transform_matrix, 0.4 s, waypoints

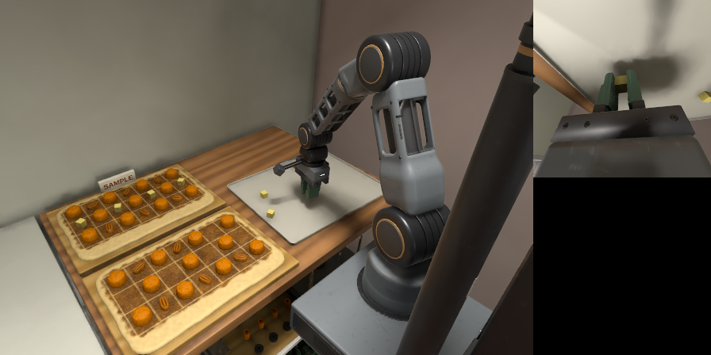R 417 -116 52, -1 0 -100, 97 -23 0, 17. Base. Camera -134 545 670, 62 -55 -56, -66 -75 1
matrix: 0.227 0.974 -0.005 0.417 0.974 -0.227 -0.002 -0.116 -0.003 -0.005 -1.000 0.052; gripper: 0.017
base: 0.000 0.000 0.000

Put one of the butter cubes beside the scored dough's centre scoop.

matrix: 0.327 0.945 -0.004 0.418 0.945 -0.327 -0.003 0.044 -0.004 -0.003 -1.000 0.072; gripper: 0.016
